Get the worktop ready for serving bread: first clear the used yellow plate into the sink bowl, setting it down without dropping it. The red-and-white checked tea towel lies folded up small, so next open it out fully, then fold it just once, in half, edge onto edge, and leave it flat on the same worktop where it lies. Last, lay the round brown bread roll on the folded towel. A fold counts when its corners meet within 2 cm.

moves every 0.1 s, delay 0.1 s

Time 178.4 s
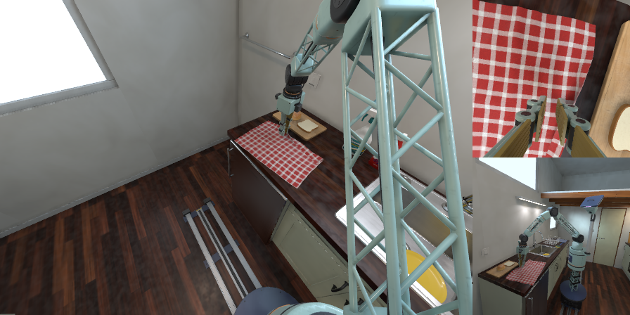C548 R575668455505600506574492567017e565507363 E519548

R519515470501501497497
R514522479501501496500
R509524486501500496500
R504522494501500497500
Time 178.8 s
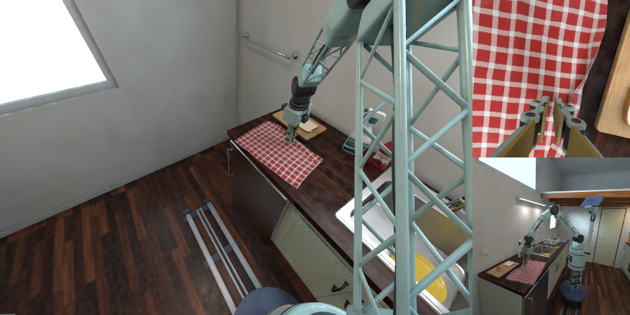C548 R582675443509599509575488565010e568501358 E519548

R502515498500500498513
R503506501498500500500
R504502504497500502527
R506502505497500503500
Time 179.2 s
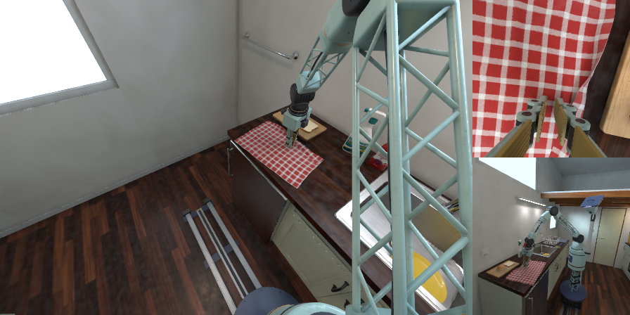C548 R584679442509599508574488566032e569505360 E519548

R506502505497500503516
R507502505497500503500
R506501506498500502516
R506501506499500501500
